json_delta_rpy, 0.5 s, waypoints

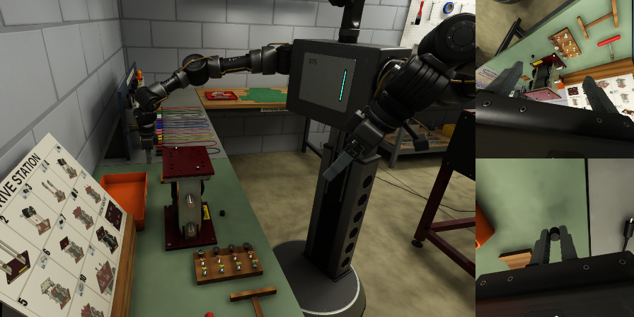R 601 -514 807, 0 0 -100, -35 -94 0, 17. L 453 332 1122, 19 -43 -88, 92 40 0, 100. Camera 951 666 1394, -52 -74 -43, -83 56 4

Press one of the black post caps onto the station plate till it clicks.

{"right": {"position": {"x": 12.2, "y": 157.0, "z": 120.6}, "rotation": {"roll": 0.1, "pitch": 0.1, "yaw": 0.1}, "grip": 0.07}, "left": {"position": {"x": -0.6, "y": 0.3, "z": 0.0}}}
